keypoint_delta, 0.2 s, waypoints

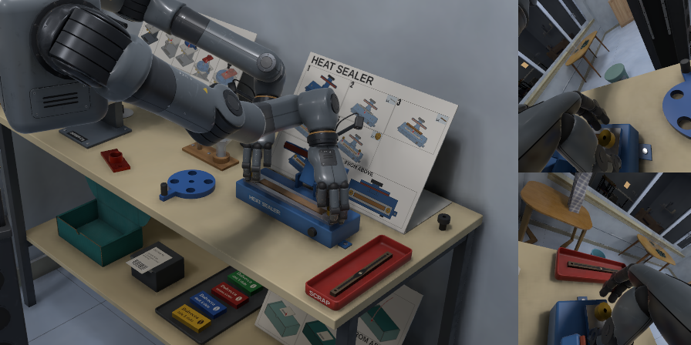R 176 928 1464, 0 100 -1, 15 -1 -99, 51, tips 16 13 123, 27 80 125, 6 81 125, -13 40 66. L 9 926 1628, 1 100 -1, 16 0 99, 50, tips 16 -14 123, 27 -80 125, 6 -80 124, -13 -40 66. Base. Camera 1001, 1 50 87, 100 -2 0

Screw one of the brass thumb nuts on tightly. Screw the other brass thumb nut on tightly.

R500500500500500496499500505t500500500i500501500m500499500r500500501 L500500500501500504500500495t500500500i500500500m500500500r500500500 B500500500
